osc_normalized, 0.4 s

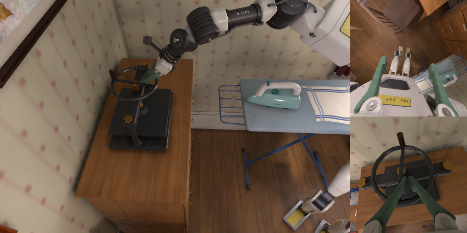R 609 -896 244, 44 -48 -76, -73 -68 0, 0. L 346 -61 380, 0 0 -100, 0 -100 0, 124. Camera 932 -285 877, -37 -49 -79, -76 65 -5

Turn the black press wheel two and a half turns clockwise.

[0.353, 0.090, -0.002, -0.018, -0.028, -0.004, 1.00, 0.001, 0.001, 0.000, 0.000, 0.000, 0.000, -1.00]
